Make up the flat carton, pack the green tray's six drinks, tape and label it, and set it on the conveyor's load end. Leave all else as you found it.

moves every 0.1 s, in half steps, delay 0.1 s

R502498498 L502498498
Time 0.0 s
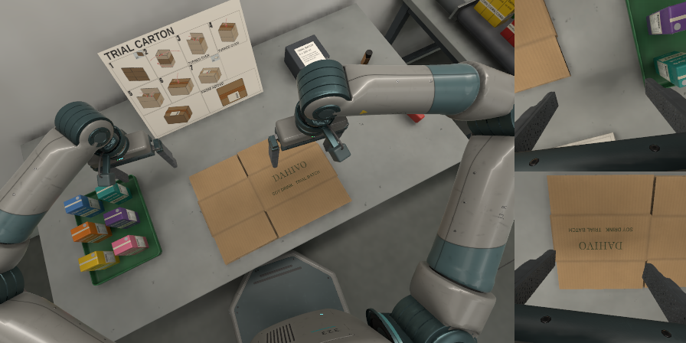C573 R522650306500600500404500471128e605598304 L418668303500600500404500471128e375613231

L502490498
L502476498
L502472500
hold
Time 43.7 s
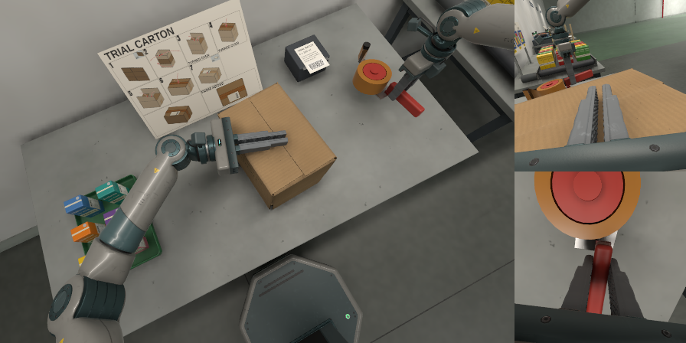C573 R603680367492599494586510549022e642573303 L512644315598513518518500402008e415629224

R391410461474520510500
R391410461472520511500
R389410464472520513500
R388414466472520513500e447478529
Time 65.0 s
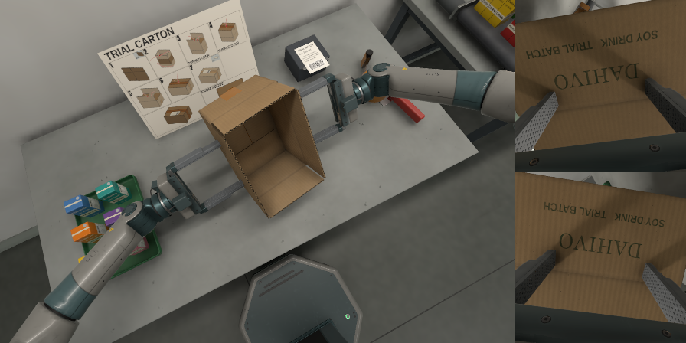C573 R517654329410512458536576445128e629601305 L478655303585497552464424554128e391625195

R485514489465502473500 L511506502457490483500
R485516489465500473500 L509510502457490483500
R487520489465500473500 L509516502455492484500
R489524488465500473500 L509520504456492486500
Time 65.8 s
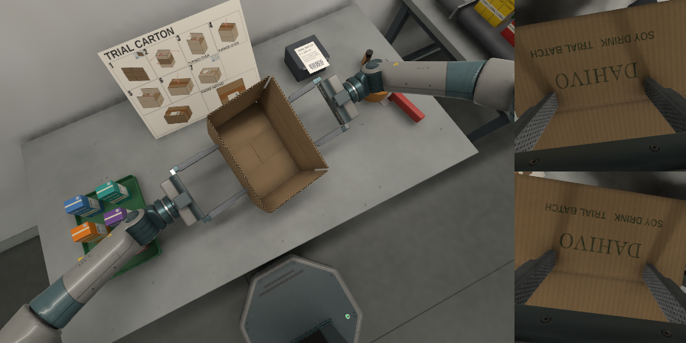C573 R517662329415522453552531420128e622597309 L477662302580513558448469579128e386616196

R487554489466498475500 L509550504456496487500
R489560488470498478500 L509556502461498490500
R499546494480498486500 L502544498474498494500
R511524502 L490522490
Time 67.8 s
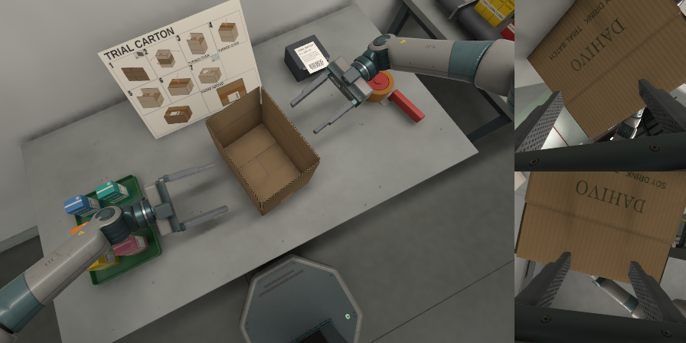C573 R525651334421522442561513422085e620591312 L469663289589527537482446582111e380599198

R498394492511488514500 L480486457558548538500
R491396490513488513488 L474488459558550538496
R476404483514488515500 L468490460556550538500
R457414475516486517490 L462492459554552539495
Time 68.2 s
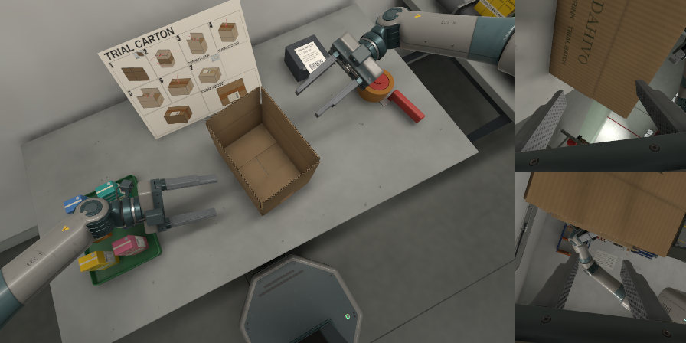C573 R525633333424520439564524427061e623583312 L466661282590538522519421558103e379593198

R436436463516484517500 L452492462552554539500e493446506
R421458459516486517493e450492522 L445492465552556539496
R412478455514488517500e443498521 L436494470551556542500
R409488453514488517493e439506520 L428496471547556543495
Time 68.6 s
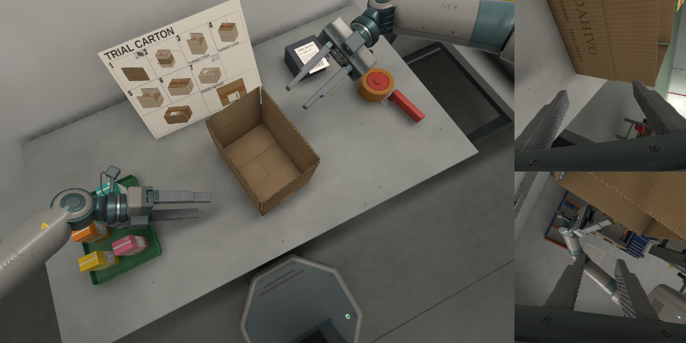C573 R515621328427519434568537436044e620579314 L458659276584554509552416518094e377584198

R409494453514488515500 L418496476545558543500
R409496451513488513492 L411496479541558544495
R407496454513490513500 L402498483539560546500
R407496454514490515493 L393498488536560549496
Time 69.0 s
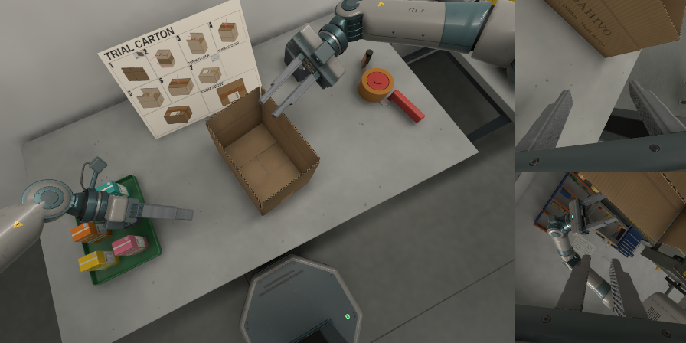C573 R499619320431518430568548445029e610580317 L445659272569573500570434475084e376574197

R409498453514490515500 L384498494534562550500
R409496453514488515493e419512512 L374498498530562553494e501454506
R409496453513488513500e414510509 L365500502525560554500e505454505
R409496453513490513494e412510508 L358502506521560557495e508454508
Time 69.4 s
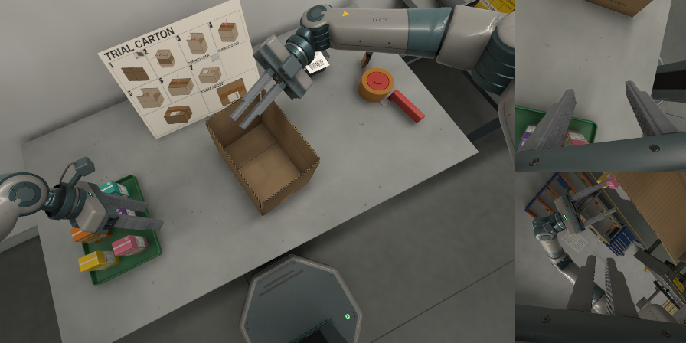C573 R483619312434517427567559454015e597582319 L425659270543590497569465437074e375566195

R409498453514490515500e415516503 L350506510520560559500
R416498456512490516500e414514501 L355510511515556558500
R442498470509494510500e436510500 L399506509509538541500
R472498484 L449502503
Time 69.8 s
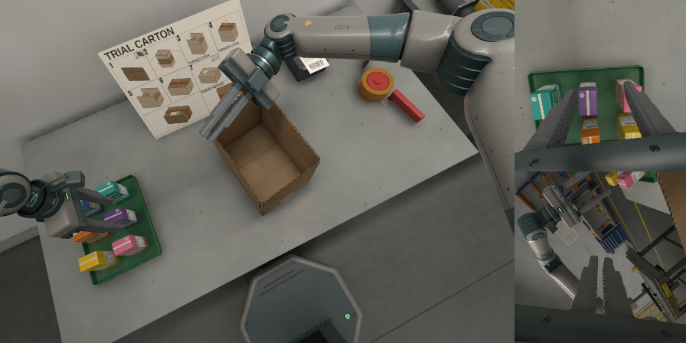C573 R467619304438518423564568464009e583584320 L399660272510600499548495412069e376559195

L486498501502506508500
hold
R504496499500500500500 L504498499
hold
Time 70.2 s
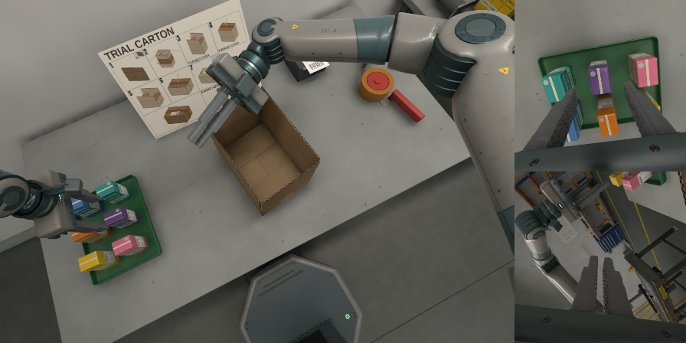C573 R463619302439518423563570466009e580584320 L392661272501600501540500409069e376558195

R502498498
hold
hold
R505498497 L506498499
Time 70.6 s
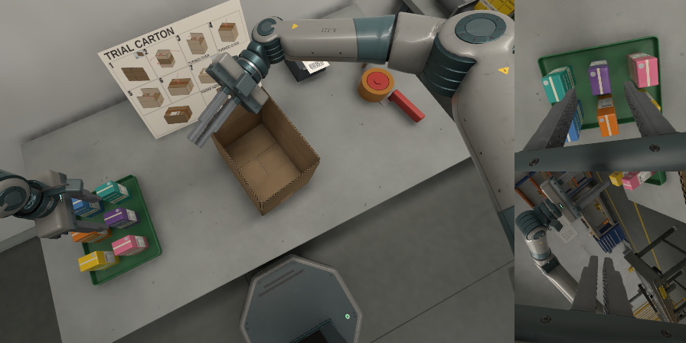C573 R463619302439518423563569466009e579584320 L392661272500600501541500409069e376558195

R507498496
hold
hold
hold
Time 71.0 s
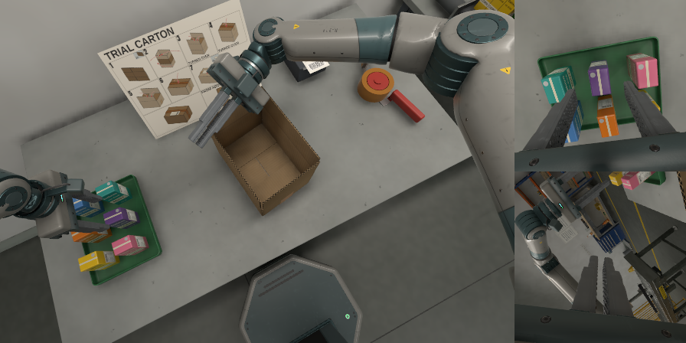C573 R463619302439518423563570466009e580584320 L393661273500600501541500409069e376558196

L502536500
L500574500498500500500
L500600498
R502500500 L500596500
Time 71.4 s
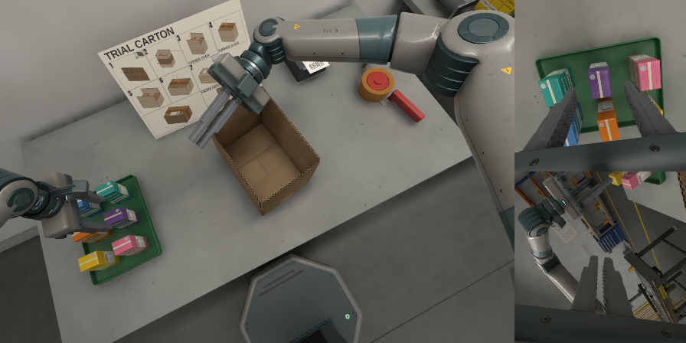C573 R463619302439518423563570466009e580584320 L393666273500600500541500409069e376561197

L502564498
hold
hold
L502498498500500502464
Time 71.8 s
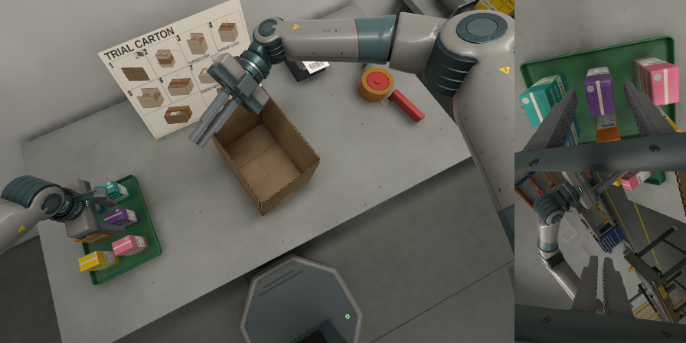C573 R463619302439518423563569466009e580584320 L392679273500600499541499409069e377569200

L502498500
hold
hold
hold
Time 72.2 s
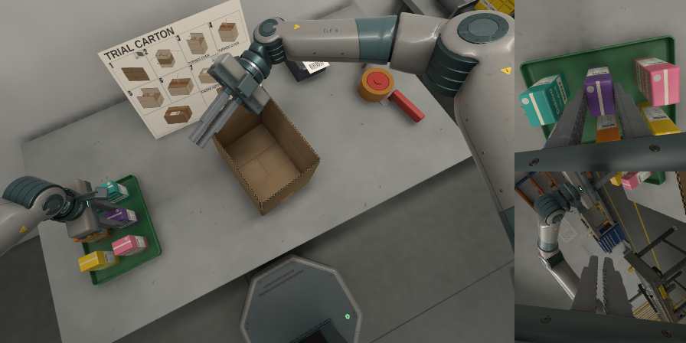C573 R463619302439518423563570466009e580584320 L392679273500600499540500409038e377569201

hold
R529512512525492513500 L506446501e499472496
R555528526551484525500 L516396507e501442494
R577540540572476535500 L542366523502496500500e510424510
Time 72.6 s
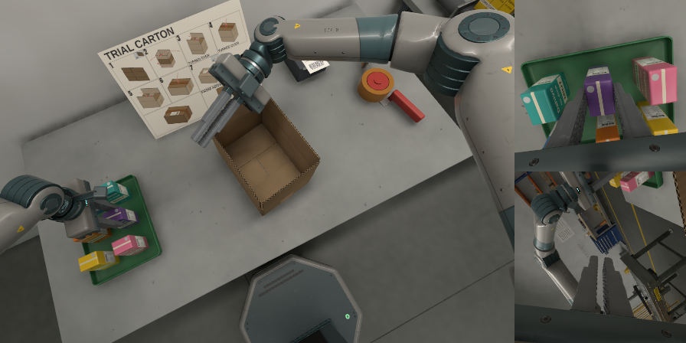C573 R465621303440521423561574473009e581584320 L393676273500600500541500409038e377568200

R584544544576472536500 L574374536500494500500e522436532
R585538550575470534500 L598388549500492500500e536444559
R587534556575468532500 L608398557498492500500
R588526560573464531500 L612404560500490500500
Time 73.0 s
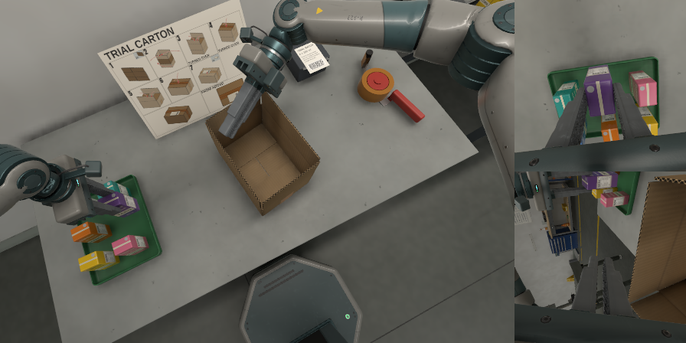C573 R479628312445543428543588519009e589580320 L405654280500600500544500410038e380555203

R590514563574460526500 L612404560500490500500
R593504567573456524500 L612406559500490500500
R599500572572454520500 L611408557500490500500e569450577
R601502575570450517500 L614410560502492500500e575452577
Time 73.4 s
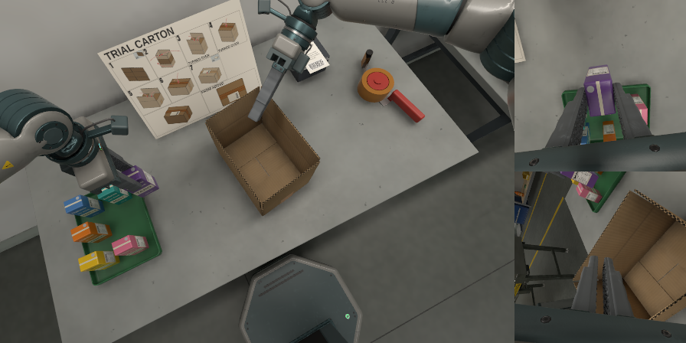C573 R495631324452564440518575564009e598575320 L424638291499600499549500413038e389546216

R607510580567448515500 L617414562502492500500e581454576
R609534584564450510500 L620426567502492500500e588466580
R612558585559450507500 L623440570500494500500e597478584
R609560584560448503500 L626456576500496500500e606492588
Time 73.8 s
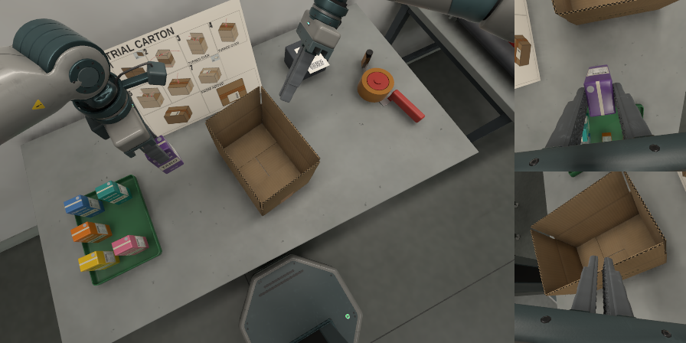C573 R514635338461581456489543589009e608570318 L445624303499600500554500416038e402537229

R607548584559442499500 L628470577e614500587
R609524584560440494500e534480488 L631484579502498500500e620512585
R607506580557440491500 L629492579e625522582
R577494556541458493500 L629498579e633532578
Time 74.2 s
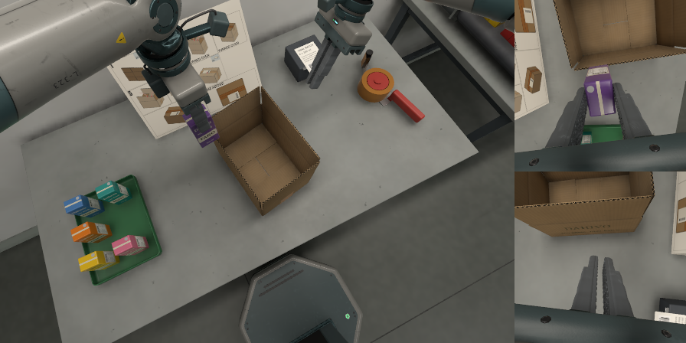C573 R533643354473593476457511590009e615570316 L467619317499600499555499417038e422536244

R539494526 L627504580e642542572
L615530572e636556563
L596562562e621572554
L560600538e579582539
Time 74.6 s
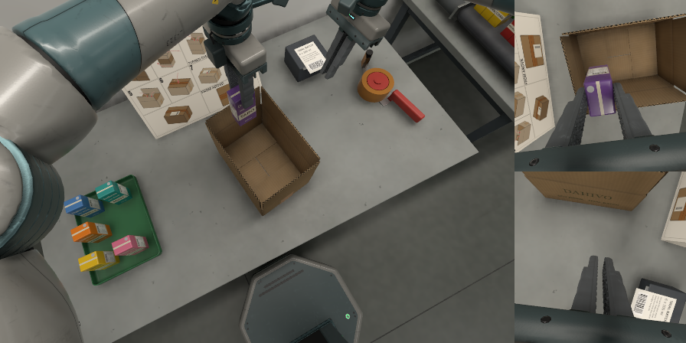C573 R541642360478596485445500583009e620567314 L489622332499600499555499417038e445542257

L526630517e541588526
L504646501
L495652495
L495654495
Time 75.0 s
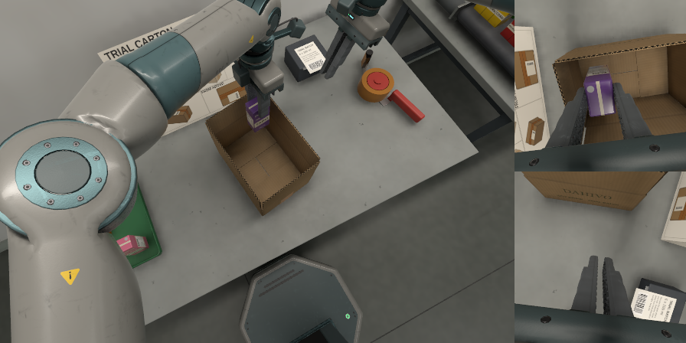C573 R540642360478596485445500583009e620567314 L495645336500600499555500417038e455556262

L497652495
L501636496
L499612496
L497574495
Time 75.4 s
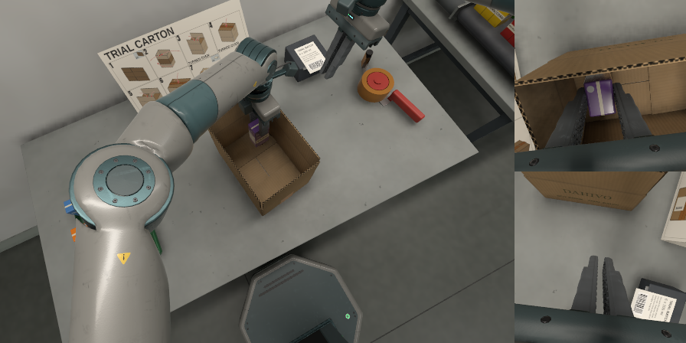C573 R541642360478596485445500583009e620567314 L495671336500600499555500417038e457573264

L497540495
L499514494
L499504496500500500516
R500498498
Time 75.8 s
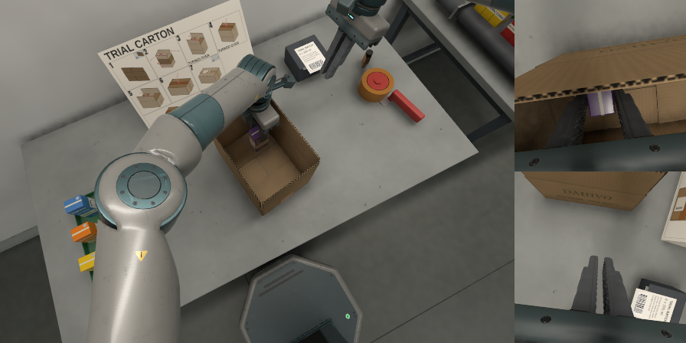C573 R540642360478596485445500583009e620567314 L495679335499600500555500417038e459580264

hold
hold
hold
hold
hold
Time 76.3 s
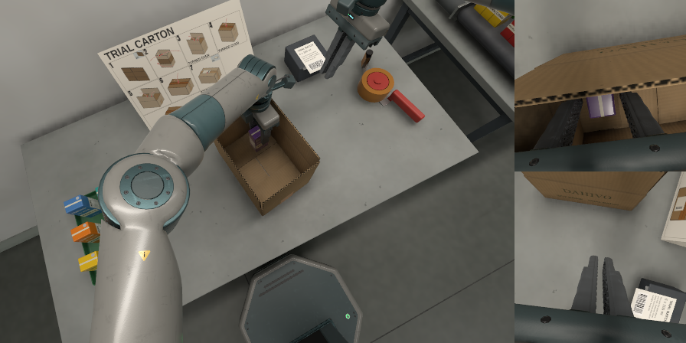C573 R540642360478596485445500583009e620567314 L495679336499600499555500417054e460581264

R499496496
R497496497 L497496495
R495496495 L494496493
hold
hold
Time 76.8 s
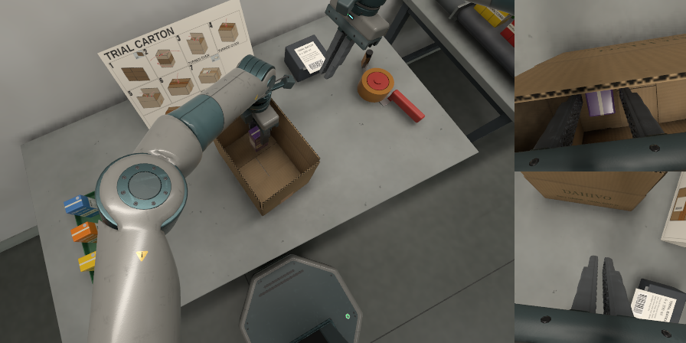C573 R540642360478596485445500583009e619567314 L494679335499600499555500417054e459580264

hold
hold
L502444498
L501392496
R499496496 L500350498
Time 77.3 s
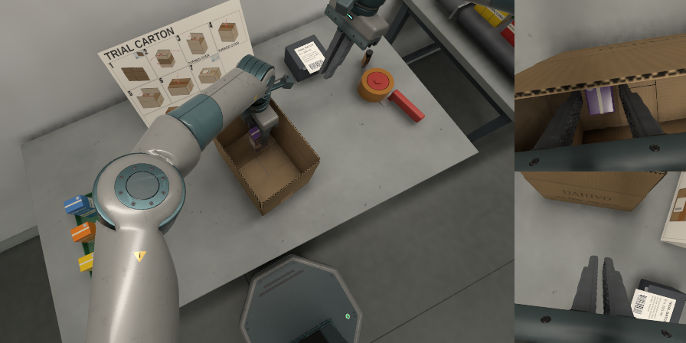C573 R540642360478596485445500583009e619567314 L494677335499600499555500417054e458579264

L496344493
L487348487
L470362476e463410482
L432406456e425424468
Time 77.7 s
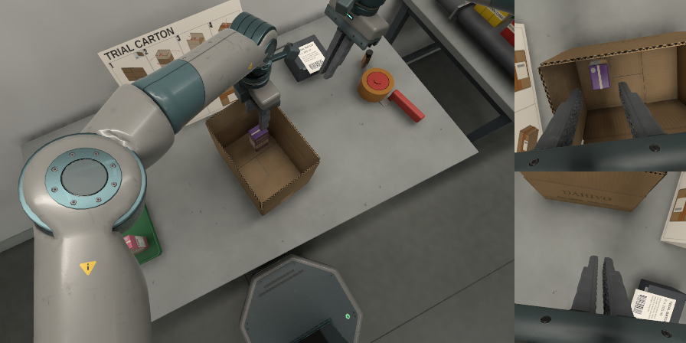C573 R540642359478596485445500583009e619567314 L494651335499600500555501417054e453561263

L400450433e394444459
L376486417e370464444
L369498411e369478438
L370508407e373484431
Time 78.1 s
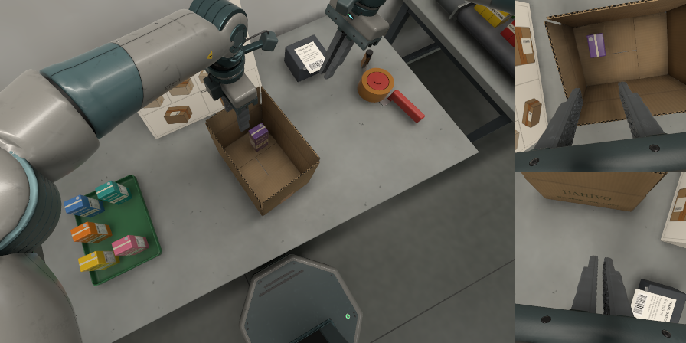C573 R540642360478596485445500583009e619567314 L479639325499600500555501417054e436548255

L375512403498502498503e381490427
L381522400498504498500e385496420
L386528395498506500506e393502418
L389532392498506500500e398510415
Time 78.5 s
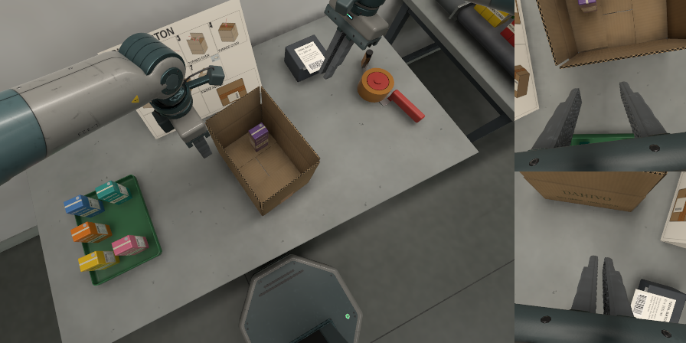C573 R540642359478596485445500583009e619567314 L457641309500600500554500416057e413545241

L391534390498506500500e406510411
L393536391498506500500e411512406
L393536391498508500504e416516402
L393536391500508500500e421520397
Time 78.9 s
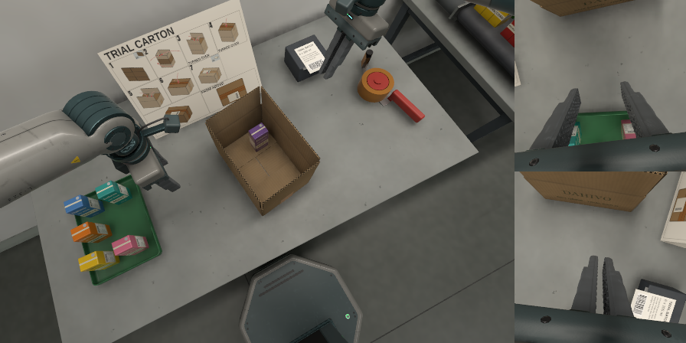C573 R540642359478596485445500583009e620567314 L438647291500600500551500414060e396546225

L393536391500508500503e426522392
L393536391500506500500e429536385
L395536391498506500500e431552376
L393538389498506500500e438554371
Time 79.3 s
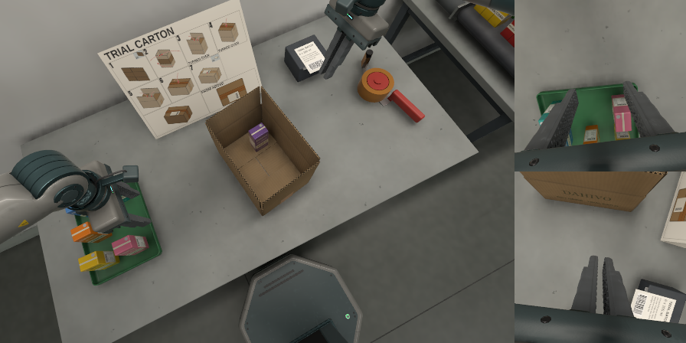C573 R540642359478596485445500583009e620567314 L420654272500600501547501412067e382549204

L400536396498508500500e452542380
L430522428e474520422
L467510462498502500503e490508467
hold
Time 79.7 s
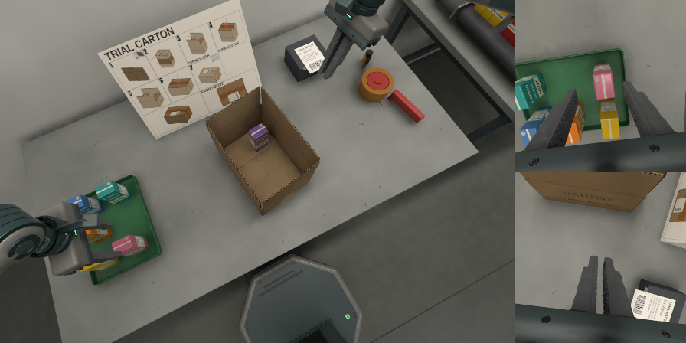C573 R540642359478596485445500583009e619567314 L402660254500600500543500410067e372557183

hold
hold
hold
hold
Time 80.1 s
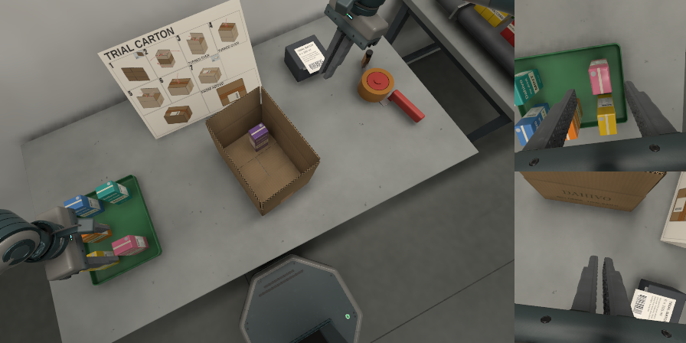C573 R540642360478596485445500583009e619567314 L401660253500600499543500410070e372557182

hold
hold
L502500500
L504500501
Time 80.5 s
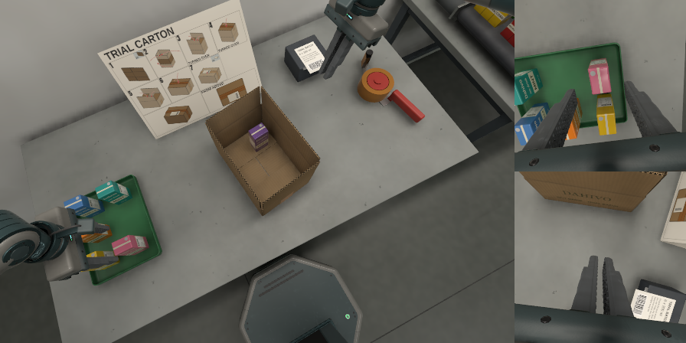C573 R540642359478596485445500583009e619567314 L401660253500600499543500410070e372557182

hold
hold
hold
L499538496502500500500e497540503
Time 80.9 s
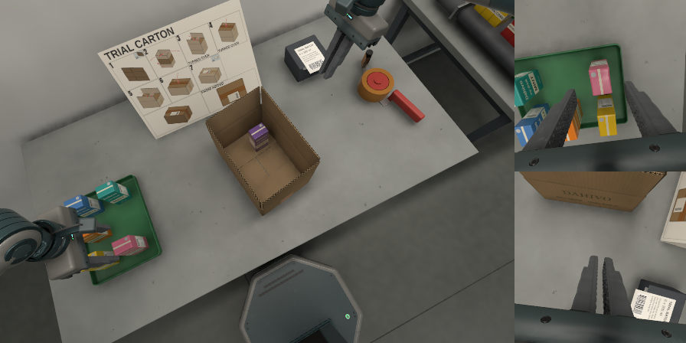C573 R540642359478596485445500583009e619567314 L402660254500600499543500410070e372557182

L499576496e495566507
L499602494e497574515
L497596497e501560520
L500566498e504538518
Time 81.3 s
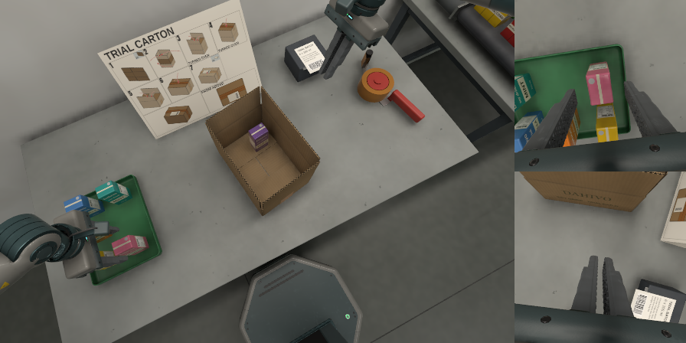C573 R540642359478596485445500583009e619567314 L401673253500600500543500410070e372565183

Le503520512
hold
L502498498502500500463
hold
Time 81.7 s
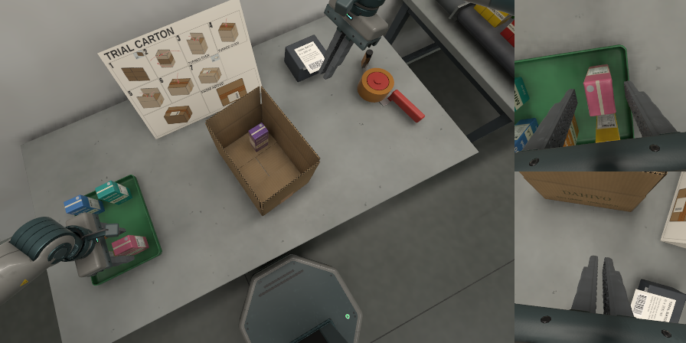C573 R540642359478596485445500583009e619567314 L401679253500600500543500410065e372570185

hold
hold
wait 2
L506446501
L517394504
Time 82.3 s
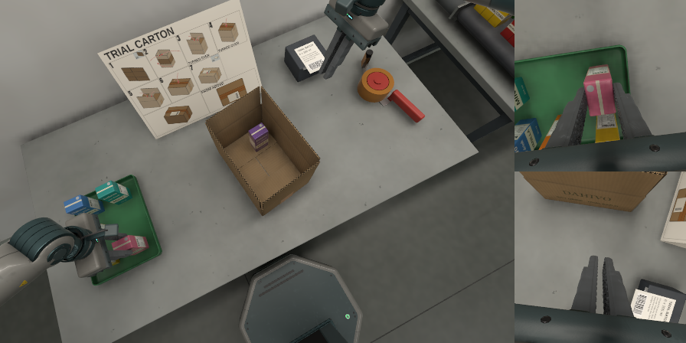C573 R540642359478596485445500583009e619567314 L401679253500600500543500410038e372570185

L548366514500496500500e506430507
L583374522
L610390532498494500500
L623402537500494500500
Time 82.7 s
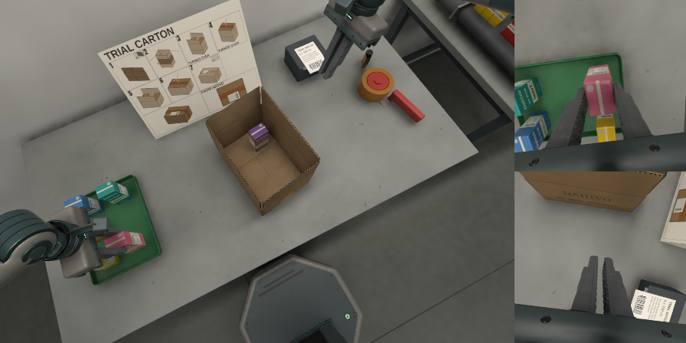C573 R540642359478597485445500583009e619567314 L408661255500600501545501411038e373560185

L628408538500492500500e540444587
L627408536500492500500e550442593
L627408535500492500500e556438592
L627410536500494500500e562440590
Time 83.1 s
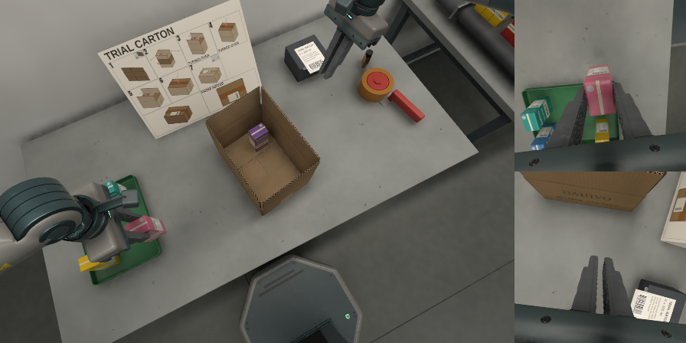C573 R540642360478596485445500583009e619567314 L430644263500600500549500413038e379550199

L627412536500494500500e570440591
L628416540500494498500e578442591
L632424546502494498500e586448591
L633434554502494498500e595456593
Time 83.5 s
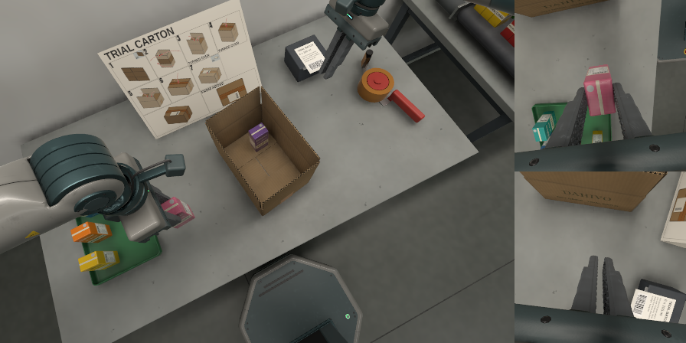C573 R540642359478596485445500583009e619567314 L452629270499600500552500415038e391539216

L635450561e604470597
L634464568e615482599
L636480574e621496597
L635490578502498500500e624506593
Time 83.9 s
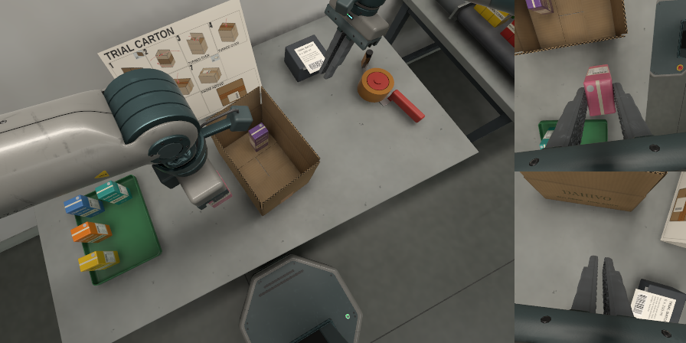C573 R540642359478596485445500583009e619567314 L476620281500600500554500416038e409532232

L634496582e629514587
L631504581502500500500e631522581
L622524577
L607552566
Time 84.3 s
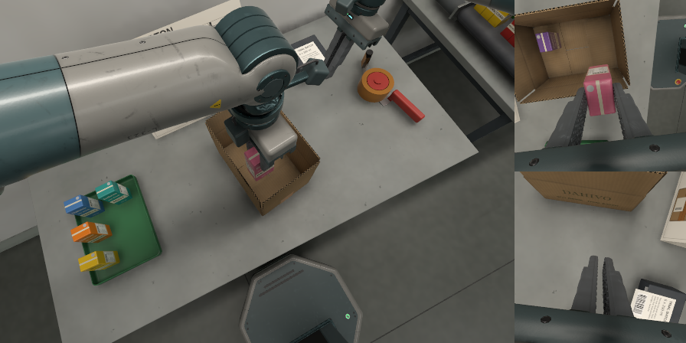C573 R540642360478596485445500583009e619567314 L499619296500600499555500417038e432533248

L570592546
L532628521
L505650505
L496656499
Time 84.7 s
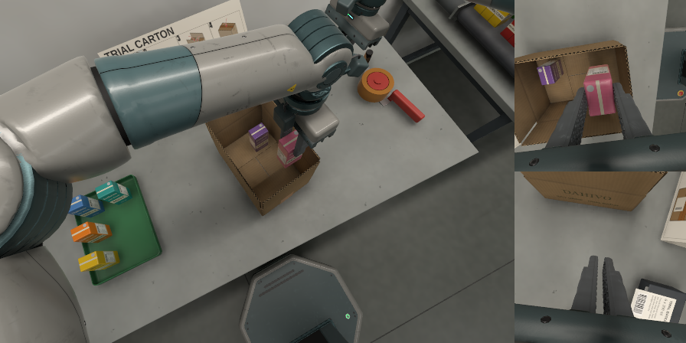C573 R540642360478596485445500583009e619567314 L514633305499600500555500416038e447543258

L495658497e513602520
L497656497e518600516
L497640497
L497616497
